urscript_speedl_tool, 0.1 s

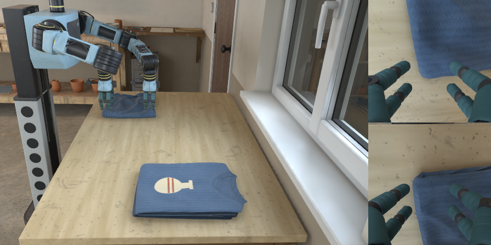R -362 597 1510, 0 100 10, -3 -10 99, 53, tips 18 -35 131, 19 35 131, -19 35 131, -19 -35 131. L -152 597 1527, -1 100 10, -4 -10 99, 53, tips 18 35 131, 19 -34 131, -19 -34 131, -19 34 131. Base. Camera 1450, 1 41 91, 100 -3 0

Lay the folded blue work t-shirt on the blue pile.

speedl(in_tool([0.000, 0.000, 0.000, 0.00, 0.00, 0.00]), a=5) # right
rq_move(136) # right
set_thumb([0.000, 0.000, 0.000]) # right
set_index([0.000, 0.000, 0.000]) # right
set_middle([0.000, 0.000, 0.000]) # right
set_ring([0.000, 0.000, 0.000]) # right
speedl(in_tool([0.000, 0.000, 0.000, 0.00, 0.00, 0.00]), a=5) # left
rq_move(133) # left
set_thumb([0.000, 0.000, 0.000]) # left
set_index([0.000, 0.000, 0.000]) # left
set_middle([0.000, 0.000, 0.000]) # left
set_ring([0.000, 0.000, 0.000]) # left
set_base([0.000, 0.000, 0.00])
